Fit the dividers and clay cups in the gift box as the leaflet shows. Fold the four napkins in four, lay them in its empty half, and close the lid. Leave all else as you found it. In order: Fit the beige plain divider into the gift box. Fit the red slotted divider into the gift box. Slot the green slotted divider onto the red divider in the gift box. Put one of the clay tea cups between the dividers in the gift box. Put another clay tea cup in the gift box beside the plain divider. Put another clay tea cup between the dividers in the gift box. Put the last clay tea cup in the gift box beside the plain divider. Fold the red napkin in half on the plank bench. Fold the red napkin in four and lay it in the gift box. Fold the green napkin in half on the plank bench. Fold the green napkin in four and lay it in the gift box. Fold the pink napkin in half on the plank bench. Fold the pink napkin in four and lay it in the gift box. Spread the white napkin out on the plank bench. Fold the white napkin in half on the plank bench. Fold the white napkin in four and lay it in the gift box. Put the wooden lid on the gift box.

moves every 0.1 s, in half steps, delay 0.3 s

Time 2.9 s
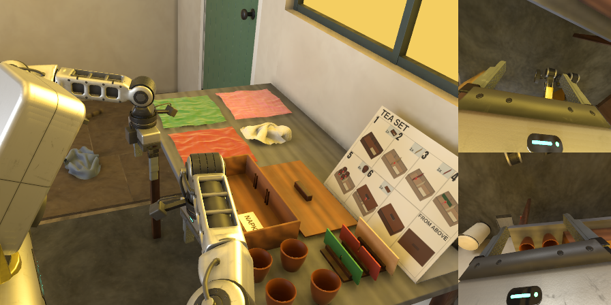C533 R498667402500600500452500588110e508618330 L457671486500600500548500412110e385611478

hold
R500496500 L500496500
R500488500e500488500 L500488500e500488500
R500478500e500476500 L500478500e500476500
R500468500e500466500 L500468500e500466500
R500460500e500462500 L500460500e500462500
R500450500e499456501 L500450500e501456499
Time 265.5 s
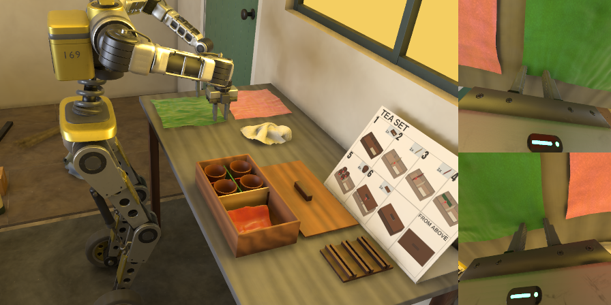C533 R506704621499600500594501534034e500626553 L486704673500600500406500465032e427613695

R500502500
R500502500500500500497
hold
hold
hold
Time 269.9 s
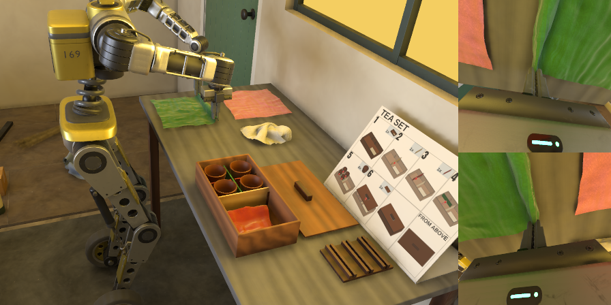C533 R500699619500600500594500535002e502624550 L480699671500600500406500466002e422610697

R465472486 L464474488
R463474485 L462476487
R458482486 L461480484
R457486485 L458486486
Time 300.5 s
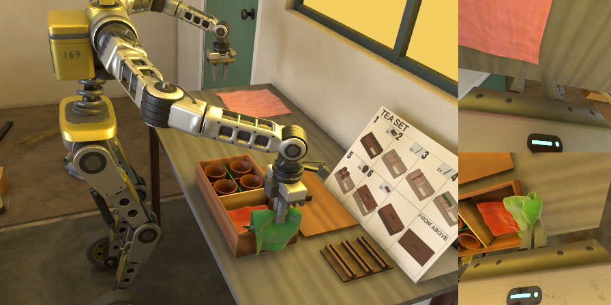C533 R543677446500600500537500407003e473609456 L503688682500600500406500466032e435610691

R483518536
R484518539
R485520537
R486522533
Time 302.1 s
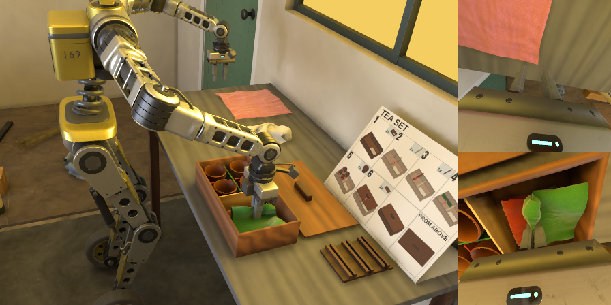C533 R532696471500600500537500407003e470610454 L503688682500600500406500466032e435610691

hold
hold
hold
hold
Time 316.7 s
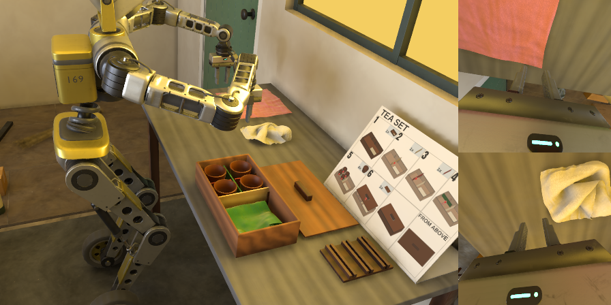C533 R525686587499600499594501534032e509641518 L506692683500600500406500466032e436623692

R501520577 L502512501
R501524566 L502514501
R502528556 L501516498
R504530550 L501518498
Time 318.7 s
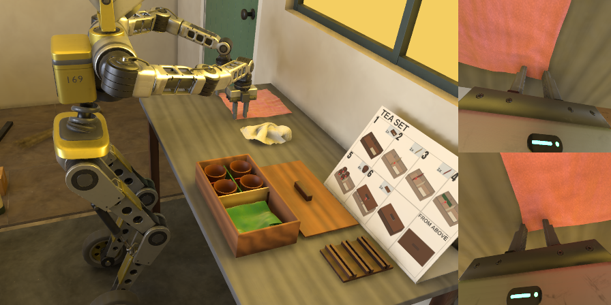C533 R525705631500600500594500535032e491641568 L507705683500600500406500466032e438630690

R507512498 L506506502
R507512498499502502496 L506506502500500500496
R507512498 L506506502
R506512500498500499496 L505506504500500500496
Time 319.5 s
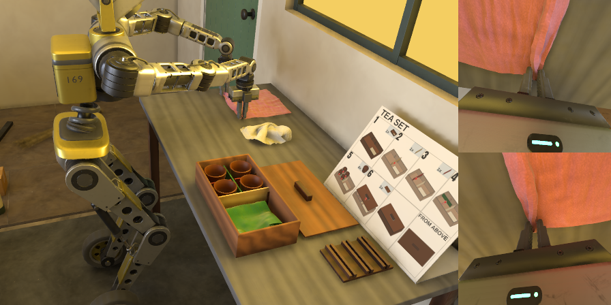C533 R527705632500600500594500535011e486638574 L509705683501600500406500465011e440630688

hold
hold
R501510496 L500506500
R501510496500500500497 L500506500500500500497
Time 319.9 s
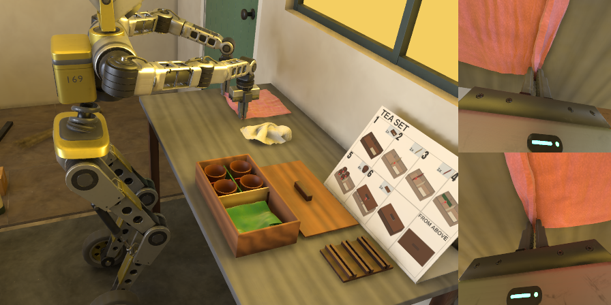C533 R528705632501600500594499535008e486637574 L510705684500600499406500465009e441630688

R501510498 L499506502
R501510496 L500506500
R501510496497500501504 L500506500500500500505
R501510498497500501495 L499506502500500500495
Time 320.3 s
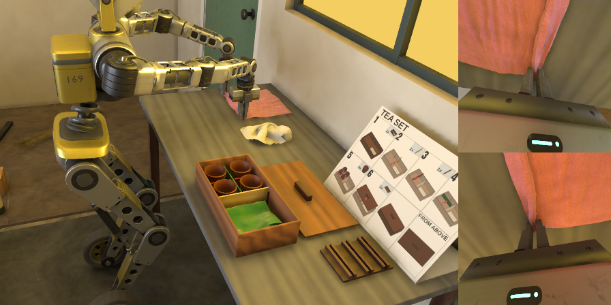C533 R528705632501600501594499535003e487637573 L510705684500600499406500465003e441630688

R499510497 L499506502
hold
L497506501
hold
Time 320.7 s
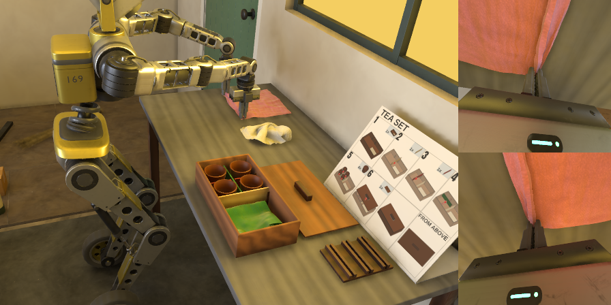C533 R528705632501600500594499535002e485637575 L510705684501600500406501465002e441630688

hold
L499506502501500503500
hold
hold
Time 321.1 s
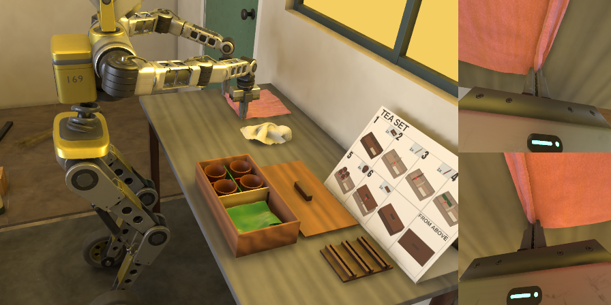C533 R528705632501600500594499535002e485637575 L510705684501600499406501465002e441630688

R498508499 L496504501
R496506499 L494500498
R491500497499500502500 L489494494
R484494490 L484490490
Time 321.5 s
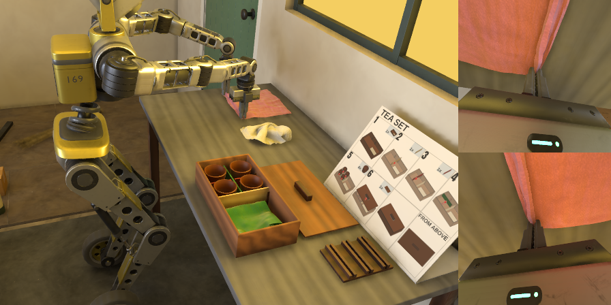C533 R528705632501600500594499535002e485637575 L510705684500600500406500465002e441630688

R476488483499502502500 L475488485
R470488477 L467488480
R461492472 L460490474e471484517
R454496467 L454496467
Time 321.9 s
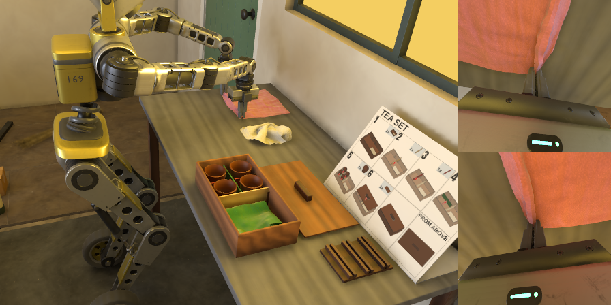C533 R527705631500600500594500535002e491637570 L508704683500600500406500465002e439629689

R451498464 L449498463
R450498466 L447500465
R450498468 L446500467
R450500468 L447500465
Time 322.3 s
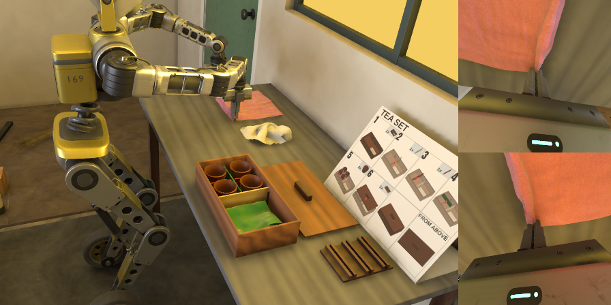C533 R519703625500600500594500534002e500637556 L500702677500600500406500465002e432627693

R450500466 L447500465
R450500466e509512461 L449500465
R450500468 L448500467
R451500470 L450500468e477492507
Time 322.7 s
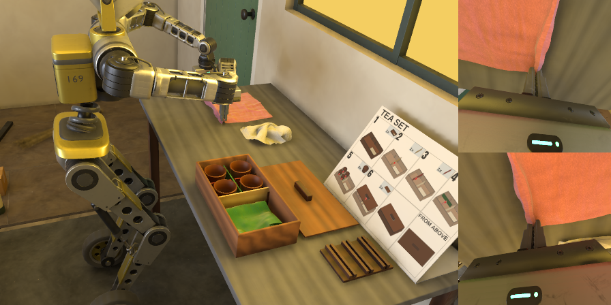C533 R508702618500600499594500534002e505638546 L488702669500600500406500465002e424626696

R450498472 L449500470
R450500472 L452500473
R450500474 L453502477
R449502476 L454502480
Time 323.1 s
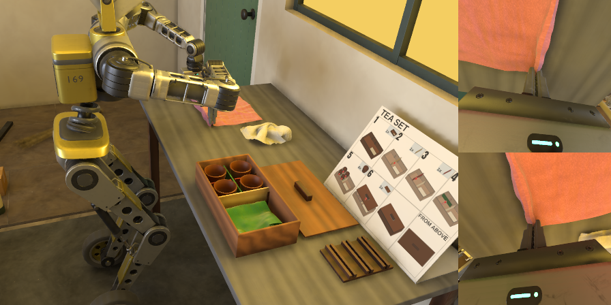C533 R497702610500600500594500534002e507640540 L476702662500600500406500465002e418626698

R450502479 L452502479
R450500479 L453502477
R448500478 L455500478
R451502477 L457500479
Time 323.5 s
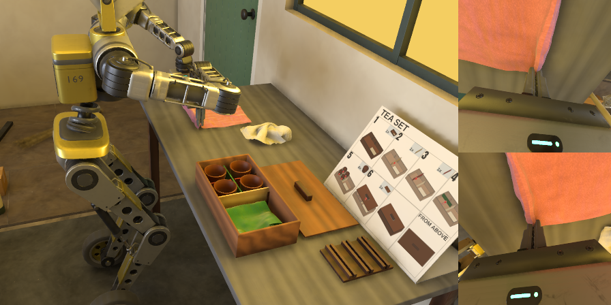C533 R486702605500600500594500534002e507641536 L466702656500600500406500465002e412626699

R456502481 L460502482
R464500483 L465502486
R472500488 L474500489
R482500492 L484500492
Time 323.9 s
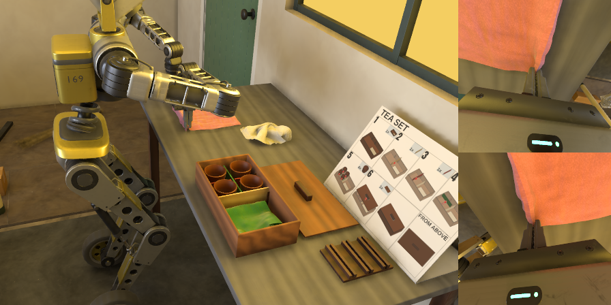C533 R475702600500600499594501534002e507642536 L456702652500600500406500465002e406627700

hold
hold
L500500500
hold
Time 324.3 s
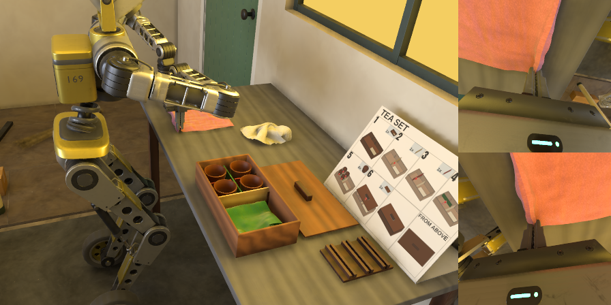C533 R468702597500600499594501534002e506643536 L450702649500600500406500465002e403627700

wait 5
R504496501 L502496501
R506490502 L506490502
R511480504502498501500 L509482503
R514474507 L515474505
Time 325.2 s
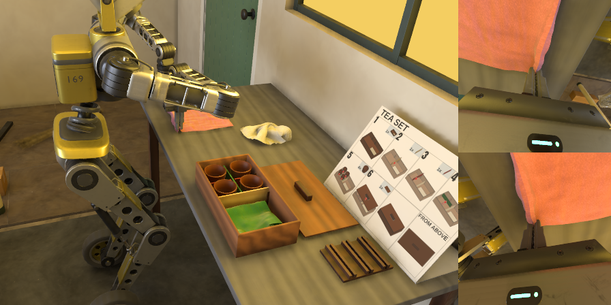C533 R468702597499600499594501534002e506643536 L450702649500600500406500465002e403627700

R521470507501498498500 L521468507
R526468509 L525468508
R530468510 L528470510
R534472512 L532472511
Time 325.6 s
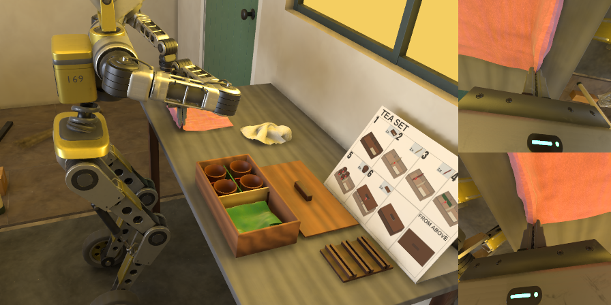C533 R471698598499600500594501535002e507641535 L452697650500600500406500465002e403626700

R536478512 L536478512e521486501
R540482514 L538482513e522488497
R540486514 L537486515e521490495
R542492514 L539492516
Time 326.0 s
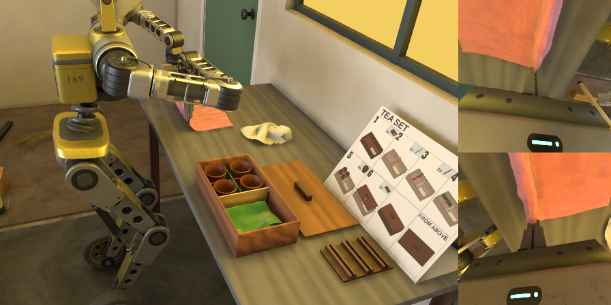C533 R478691600500600500593500536002e508637535 L459691652500600500406500465002e406624700

R543496515 L542498514
R543500517 L542500514
R541506516 L540506514
R540510514 L540510514
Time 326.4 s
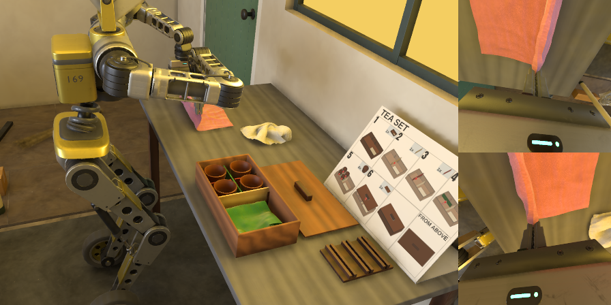C533 R487689603500600500593500535002e509634535 L468688655500600500406500465002e411622700

R540516514 L540516514
R537520515 L537520515
R535524514 L533524514
R534526512 L532526511
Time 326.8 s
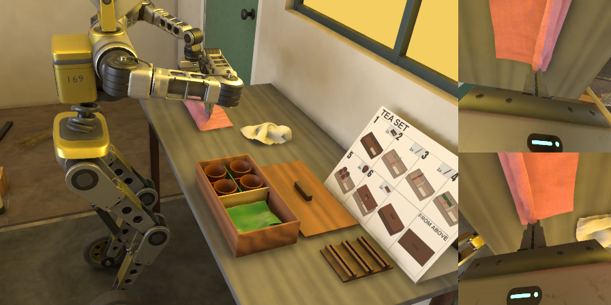C533 R497691607500600500594500535002e509634536 L478691659500600500406500465002e419622698

R530530510 L528530510
R526534509 L526534509
R521534507 L520534509
R515528505 L514528507
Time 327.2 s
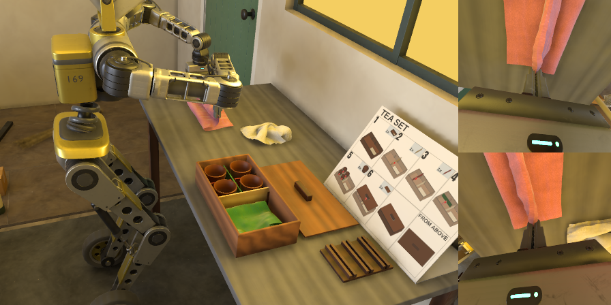C533 R504696610500600500594500535002e508636538 L485696661500600500406500465002e424625697

R511520504 L509520503
R508514503 L508514503e510496497
Le505498498
hold
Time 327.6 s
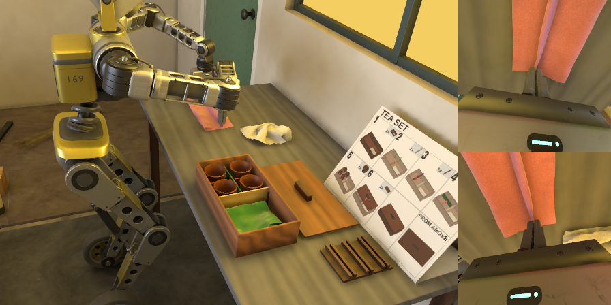C533 R508702611500600500594500535002e507639539 L488702663500600500406500465002e427627696

hold
hold
hold
R502500501500500500510 L503504499500498500510
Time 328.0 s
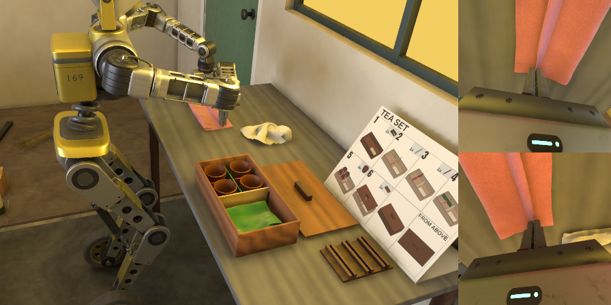C533 R508703611500600500593500535002e506639540 L489703663500600500406500465002e428627695

R506500502500500500516 L504504501500498500516
R506500502 L504502501500500500500
R505500504502500501524 L504498501500500500508
R505500504 L506498502
R506500502500500500515 L506500502500500500508
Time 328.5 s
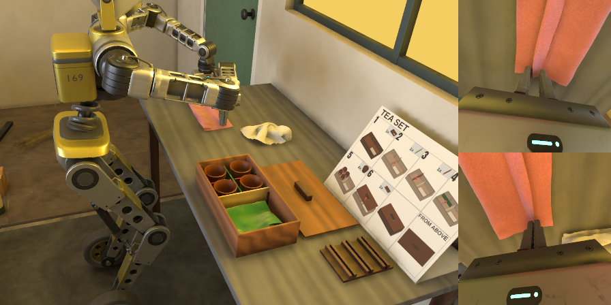C533 R509703612500600500594500535002e506639540 L489704663500600500406500465018e428627695

R504500501 L506500502
R504500501500500500508 L506500502500500500508
R506500502 L506500502
R506500502 L504500501
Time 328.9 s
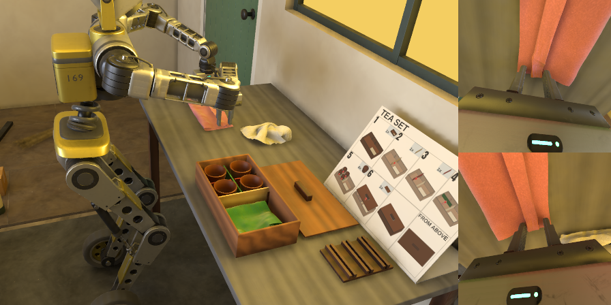C533 R510703612500600501594500535034e506639540 L490704663500600500406500465034e429627695

hold
hold
hold
hold
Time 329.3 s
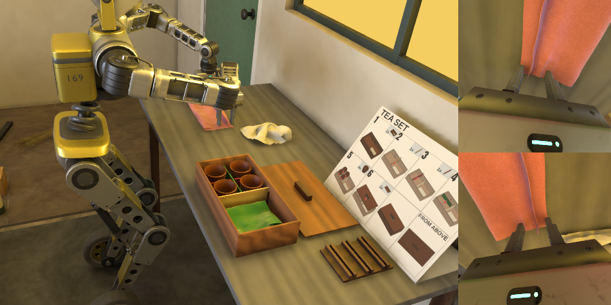C533 R511703613500600501594500535042e506639541 L491703664500600500406500465042e430627694

R504500501 L504500501
R508502503 L509500503
R515502505 L515500505
R519502507498500499500 L518502508
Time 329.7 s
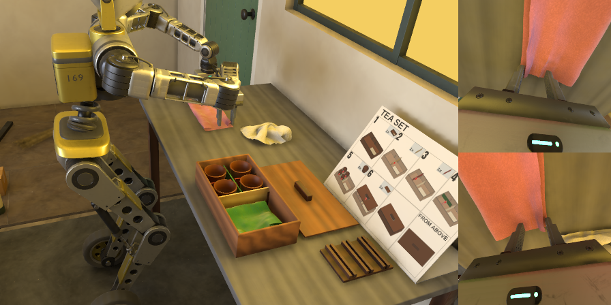C533 R511703613500600501594500535042e506639541 L491703664500600500406500465042e430627694

R525500508 L525502508
R528500512 L528500510
R528498512 L528498510
R526492509 L526494511
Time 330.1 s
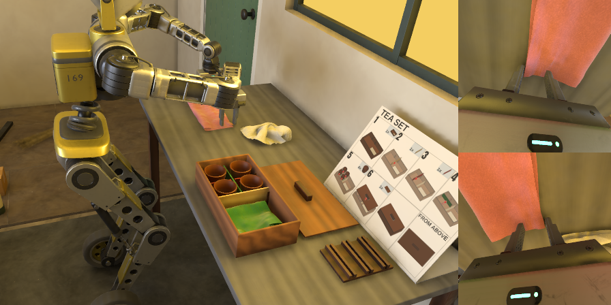C533 R514704614500600500594500535042e506639542 L494704665500600500406500465042e432628693

R521482507 L520482509
R514474507500502500500 L514472507
R504468506501508498500 L505466510
R497464503501514498518 L497464514498500499490
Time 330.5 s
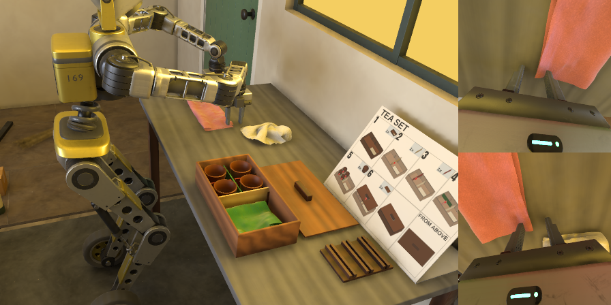C533 R520703616500600500593500535042e505638546 L500703667500600500406500465042e436628691

R490468503500522500500 L490468522
R485474506500528500500 L488474528
R483478507500532500500 L483480532
R482480504500536500500 L483480532e475484512
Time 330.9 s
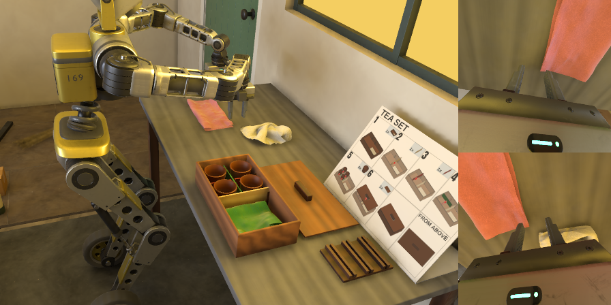C533 R521695617501600500596499528060e505634547 L502695670500600500406500465032e434625692

R479482505500536500500 L482482534
R479482505500536500500 L484482535
R478486507500536500500 L483484532
R478488509500536500530 L483486530
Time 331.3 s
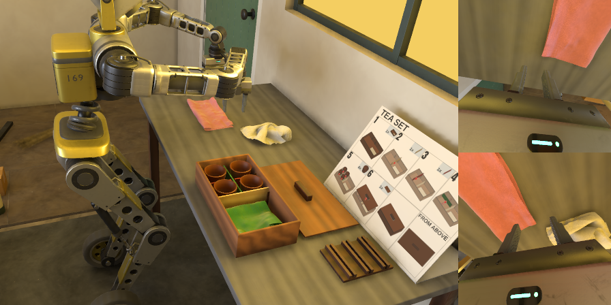C533 R518691618501600500600499506060e505633547 L499691676500600499406500465032e430623694

R478494514500536500500 L487488525
R478498516500536500500 L488492521
R475504517500536500500 L490496518
R474508521500536500500 L490496516
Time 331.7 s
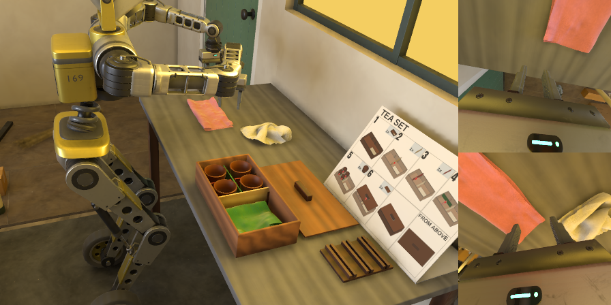C533 R513688620501600500598499479065e505632548 L495687683500600499406500465032e424622696

R474508521500536500500 L491496514
R474508519500536500500 L491496514
R474508519500536500500 L491496514
R476508521500538500500 L491498514
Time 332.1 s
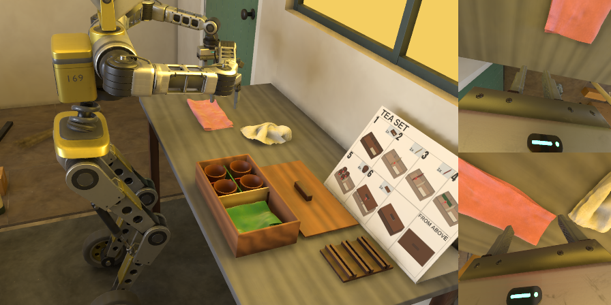C533 R507689624501600500587499450090e503633553 L492686688500600499406500465032e421621698

R476508521500536500500 L493498514
R474508521502536501500 L493496514
R474508521502536501500 L491496514
R474506519500536500500 L491496514
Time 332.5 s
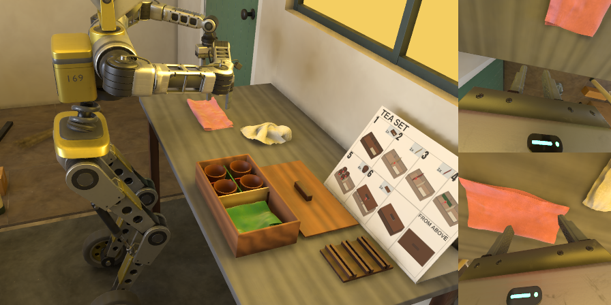C533 R502690628500600499572499430090e501634556 L490685690500600499406500465032e419621698

R477506517500532500500 L492498512
R482506515500526500500 L494498511
R488504511500520500500 L495498507
R492502506500512500500
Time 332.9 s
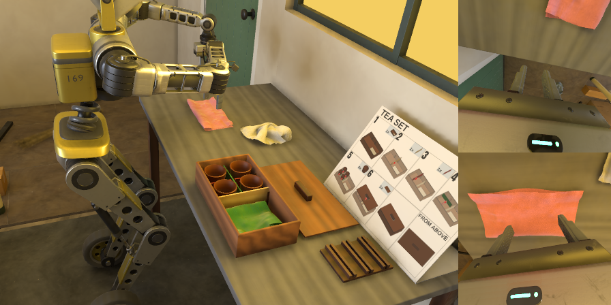C533 R497692632500600500550500413090e498635560 L489685694500600500406500465032e417621699

R495502502500506500500 L497500501
hold
hold
hold
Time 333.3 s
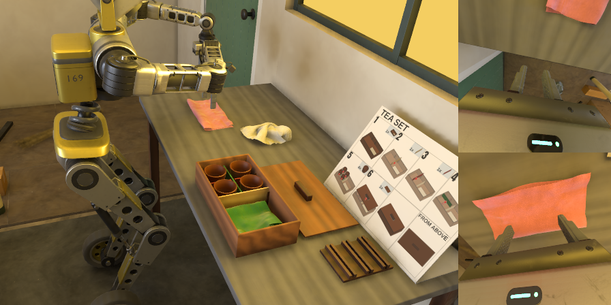C533 R494693635500600500536500407090e496636563 L488684695500600499406500465032e416621699

hold
R502504501
R502510501
R502520501
R503526499500502500500
R503532499
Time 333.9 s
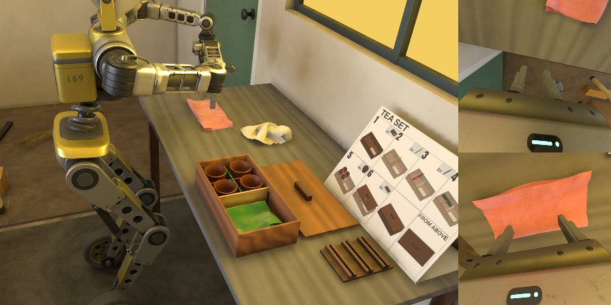C533 R494693635500600500535500406090e496637563 L487684695500600500406500465032e416621699

R504534499
R503532499
R503526499
R502520501500502500500
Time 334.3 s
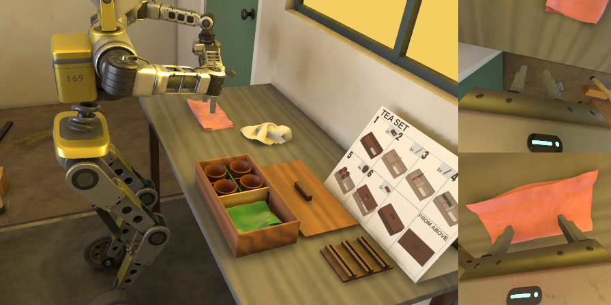C533 R494699635500600500534500406090e495640563 L487684695500600500406500465032e416621699

R500514500
R498510499
R500506500
hold
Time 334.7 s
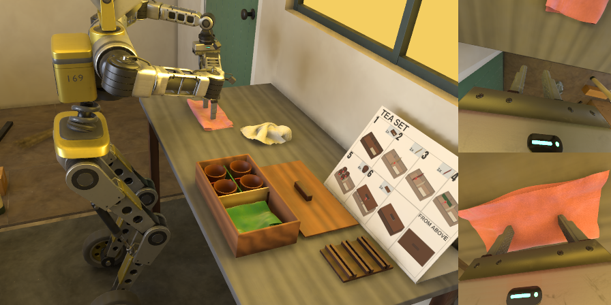C533 R495705635500600500533500406090e494642563 L487684695500600500406500465032e416621699

hold
R500506500500500500493
hold
hold
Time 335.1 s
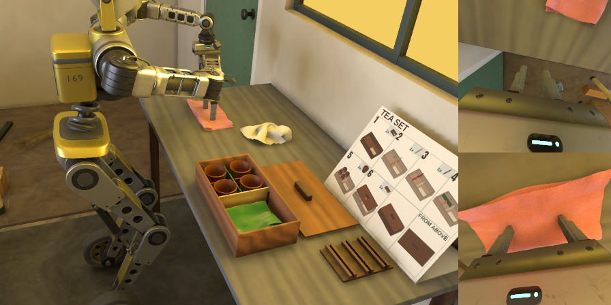C533 R494705635500600500533500406090e494642563 L487684695500600500406500465032e416621699

hold
R500506500500500500495
R501506498 L502500501
R501506498500500500495
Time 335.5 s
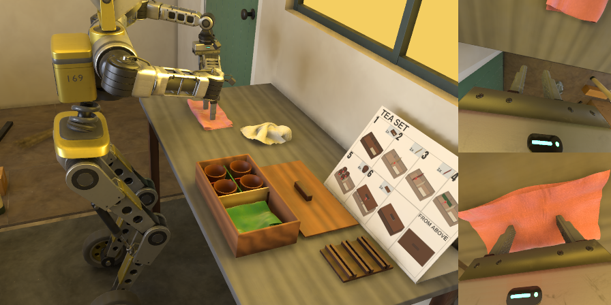C533 R495705635500600500533500406084e494642563 L487684695500600500406500465032e416621699

hold
R501506498500500500494
hold
hold
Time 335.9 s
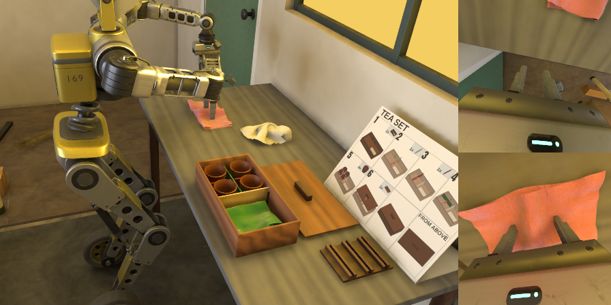C533 R495705635500600500533500406074e495642563 L487684695500600500406500465032e416621699

R500506500500500500496
hold
R500506500500500500494
hold
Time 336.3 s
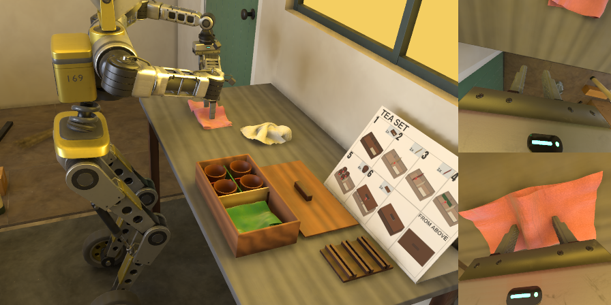C533 R495705635500600500533500406065e495642563 L487684695500600500406500465032e416621699

R500506500500500500495
hold
R500506500500500500494
hold
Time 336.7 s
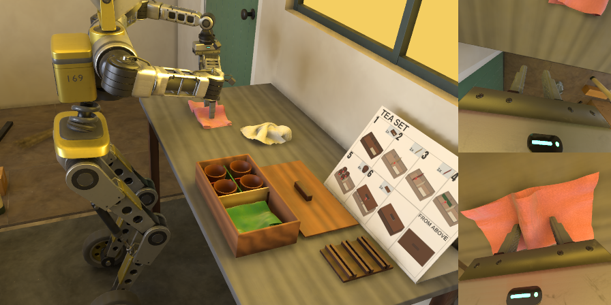C533 R495705635500600500533500406054e495642563 L487684695500600500406500465032e416621699

R499506497500500500495
hold
hold
R500506500497500501495
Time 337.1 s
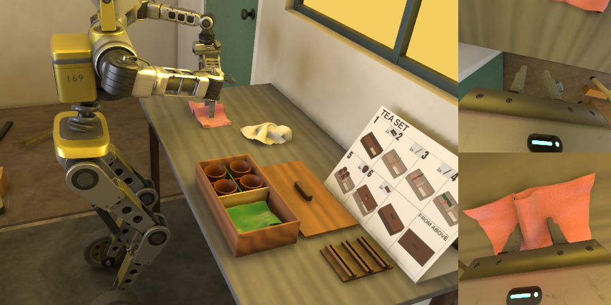C533 R495705635501600501533500406044e495642563 L487684695500600500406500465032e416621699

R501506498
R501506498500500500500
R501506498500500500495
hold
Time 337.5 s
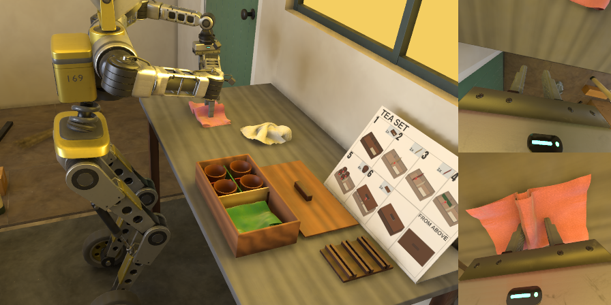C533 R494705635500600500534500406039e494642563 L487684695500600500406500465032e416621699

R501506498500500500494
hold
hold
R500506500498500499495
